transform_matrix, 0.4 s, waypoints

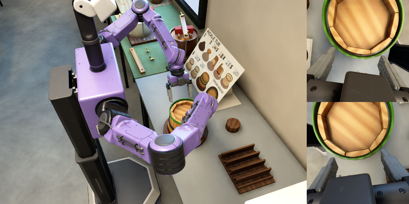R 410 -176 178, -2 36 -93, 100 5 0, 93. L 403 -8 178, 2 -36 -93, -100 -5 0, 92. Base. Camera 101 -835 1084, 13 67 -73, 97 -24 -5
right matrix: -0.048 0.999 -0.017 0.410 0.932 0.051 0.360 -0.176 0.360 0.002 -0.933 0.178; gripper: 0.093
left matrix: 0.042 -0.999 0.021 0.403 -0.934 -0.046 -0.355 -0.008 0.356 -0.005 -0.934 0.178; gripper: 0.092
base: 0.000 0.000 0.000

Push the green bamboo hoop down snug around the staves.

right matrix: -0.046 0.999 -0.017 0.411 0.932 0.049 0.358 -0.173 0.359 0.000 -0.933 0.170
left matrix: 0.052 -0.998 0.017 0.402 -0.931 -0.055 -0.361 -0.010 0.361 0.003 -0.932 0.171
